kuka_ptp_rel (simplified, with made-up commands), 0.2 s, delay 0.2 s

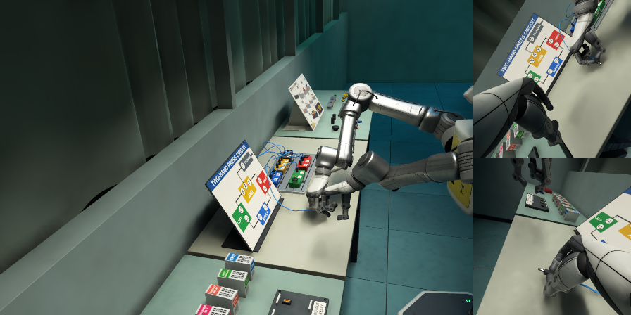R joints 102 46 -111 110 81 -16 47, 619 20 39, -19 19 -96, 64 77 2, 0, tips 18 39 122, 19 60 123, 7 47 76, -11 44 67. L joints 120 78 -124 133 56 -43 59, 600 238 152, 13 22 -97, -86 52 0, 12, tips 16 -31 122, 18 -71 124, 7 -47 80, -11 -44 71. Torso joints 628. Base. Camera 705 1417 899, 16 -90 -40, -99 -14 -8

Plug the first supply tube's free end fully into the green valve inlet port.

R: PTP_REL {A1 3.81, A2 3.57, A3 -0.65, A4 1.67, A5 1.27, A6 -2.77, A7 -11.07}
R: GRIP(0.2)
R: SET_thumb({thumb_x 0.0, thumb_y 1.3, thumb_z -1.7})
R: SET_index({index_x 0.0, index_y -2.0, index_z -1.0})
R: SET_middle({middle_x 0.1, middle_y 0.1, middle_z -1.8})
L: PTP_REL {A1 0.08, A2 -0.02, A3 0.00, A4 -0.06, A5 0.17, A6 0.03, A7 -0.11}
L: GRIP(12.0)
